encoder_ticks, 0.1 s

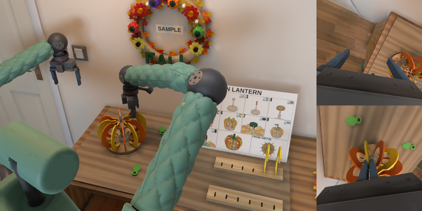R joints 125 3 -116 92 126 -69 117, 697 216 167, 0 0 -100, -69 -72 0, 4. L joints 118 78 -96 106 101 -109 54, 639 574 265, 0 0 -100, 42 -91 0, 110. Torso joints 516. Camera -173 -580 1022, 66 49 -57, 57 -82 -5
3466,2081,724,3093,3484,1267,3385,4,3395,2939,954,3252,3200,812,2664,110,516

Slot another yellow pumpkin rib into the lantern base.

3463,2081,723,3094,3482,1269,3385,0,3395,2939,953,3251,3200,812,2664,110,516
